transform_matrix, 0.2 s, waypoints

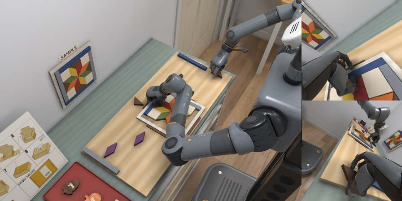R 379 -356 28, 1 1 -100, 30 95 1, 17, tips 17 22 107, 26 68 109, 6 44 72, -13 40 64. L 572 12 40, -4 0 -100, -99 -11 4, 11, tips 17 -27 108, 26 -65 109, 6 -43 72, -13 -41 63. Camera 133 831 1181, 31 -55 -77, -86 -50 1
right matrix: -0.954 0.299 0.008 0.379 0.299 0.954 0.009 -0.356 -0.005 0.011 -1.000 0.028; gripper: 0.017; thumb: 0.017 0.022 0.107; index: 0.026 0.068 0.109; middle: 0.006 0.044 0.072; ring: -0.013 0.040 0.064
left matrix: 0.105 -0.993 -0.044 0.572 -0.994 -0.105 -0.003 0.012 -0.002 0.044 -0.999 0.040; gripper: 0.011; thumb: 0.017 -0.027 0.108; index: 0.026 -0.065 0.109; middle: 0.006 -0.043 0.072; ring: -0.013 -0.041 0.063

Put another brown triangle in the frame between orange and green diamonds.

right matrix: -0.954 0.299 0.009 0.379 0.299 0.954 0.009 -0.356 -0.006 0.011 -1.000 0.037; gripper: 0.002; thumb: 0.018 0.027 0.106; index: 0.025 0.062 0.107; middle: 0.006 0.044 0.069; ring: -0.013 0.040 0.061
left matrix: 0.127 -0.991 -0.044 0.573 -0.992 -0.127 -0.003 0.016 -0.002 0.044 -0.999 0.050; gripper: 0.015; thumb: 0.017 -0.025 0.108; index: 0.026 -0.068 0.109; middle: 0.006 -0.044 0.074; ring: -0.013 -0.041 0.066
